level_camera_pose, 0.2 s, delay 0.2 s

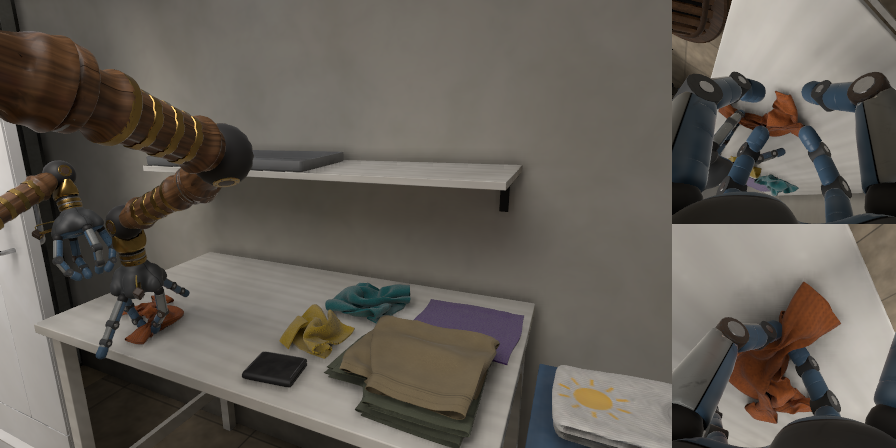R -493 525 1047, 3 100 9, -93 0 36, 13, tips 0 -15 179, 146 0 157, 0 18 180, -146 0 158. L -695 420 1188, 30 93 -24, -73 38 57, 60, tips 0 39 179, 40 0 179, 0 -40 179, -39 0 179. Base. Camera 545, -1 25 97, 100 3 0
R377631512503600509407500536013t500500500i500500500m500500500r500500500 L326605547530593476427538557060t500500500i500500500m500500500r500500500 B500500500

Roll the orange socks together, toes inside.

R377632512503600509407500536000t500508499i501500499m500491499 L326605547530592476427538557060
